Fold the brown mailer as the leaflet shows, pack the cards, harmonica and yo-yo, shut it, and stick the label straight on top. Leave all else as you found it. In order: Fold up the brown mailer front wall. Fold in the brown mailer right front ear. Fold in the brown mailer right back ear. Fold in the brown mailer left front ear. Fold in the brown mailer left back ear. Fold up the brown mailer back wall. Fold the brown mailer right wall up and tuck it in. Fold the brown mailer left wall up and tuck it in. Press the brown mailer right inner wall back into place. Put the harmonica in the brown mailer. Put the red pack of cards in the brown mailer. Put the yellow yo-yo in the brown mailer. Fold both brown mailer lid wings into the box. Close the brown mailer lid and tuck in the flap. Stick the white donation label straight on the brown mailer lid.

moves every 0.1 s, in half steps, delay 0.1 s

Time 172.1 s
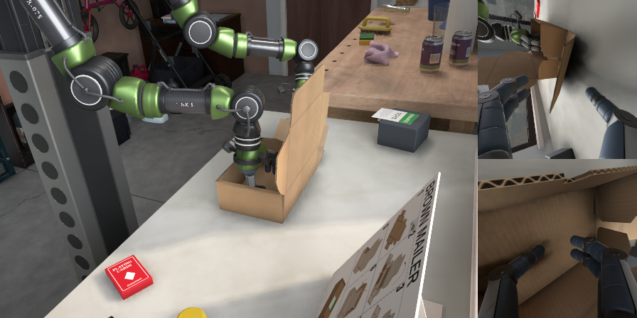C529 R508643476529585543548448570039t500472645i512528646m488528646e416570472 L539631543481537409508593536088t500554646i512448646m488448646e466568580

hold
L485512466500502500500t500504500i500496500m500496500
L467522435500504500500
L448524406500506500500t500503500
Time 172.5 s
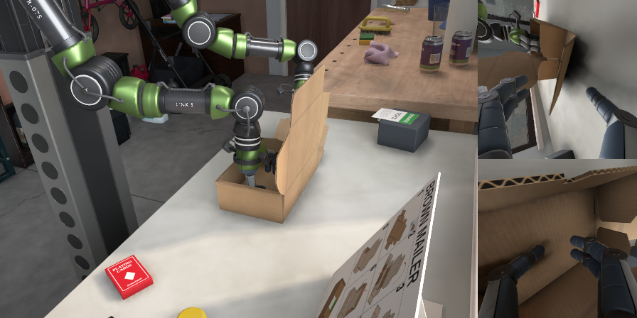C529 R508643476529585543548448571039t500472645i512528646m488528646e416570472 L537633538481537409508593536093t500556646i512446647m488446647e464568578

L441512395498506499500
Rt500474502 L446498412492504501500
L458486436485502504500
L473466462472500507500
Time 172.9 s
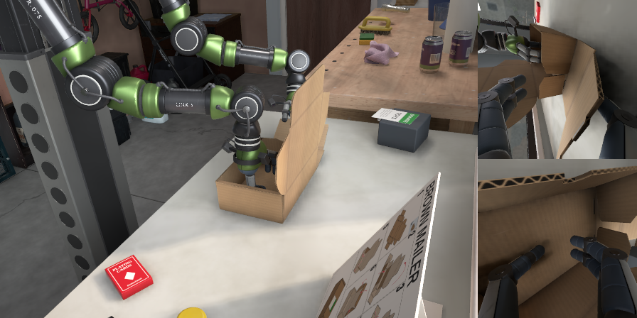C529 R508643476530585543548447570039t500472645i512528646m488528646e416570472 L527633523478533408509594532095t500557646i512445646m488445647e457571574

L482448477463500509500
L486440479457500510500
L482444474456500512500
L477460465457500510500t500498500
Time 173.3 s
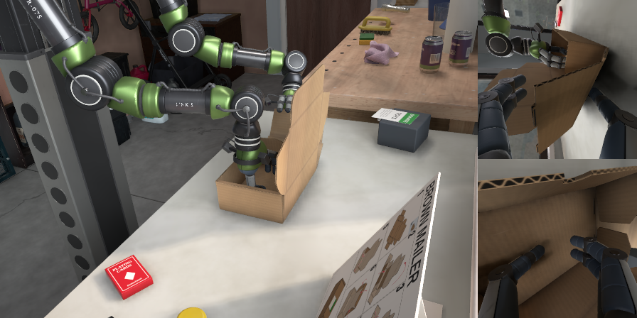C529 R508643476529585543548448570039t500472645i512528646m488528646e416570472 L524624519477511403503599510098t500559645i512445646m488445647e456572575

L475480461464500508500t500498500i500501500m500501500
L476514462485500504500t500493501i500505501m500505501
L480540467510500497500t500491501i500506500m500506500
L485544471529500495500t500491501i500507500m500507500
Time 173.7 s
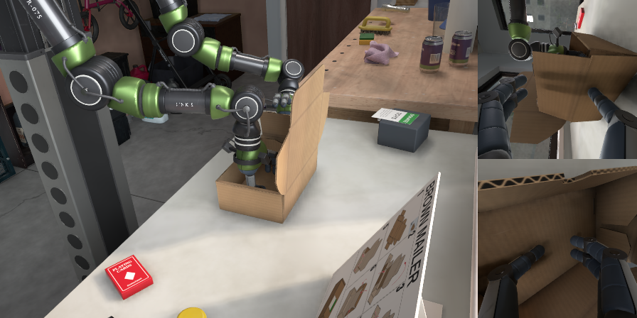C529 R508643476529585543548448570039t500472645i512528646m488528646e416570472 L521622514477497403501600497092t500555646i512447647m488447647e456572574

L491532473539500492500t500494500i500506500m500506500
L492522474544502491500t500503499i500498500m500498500
L493520472546504489500t500505499i500497500m500497500
L494518475544506488500m500497500
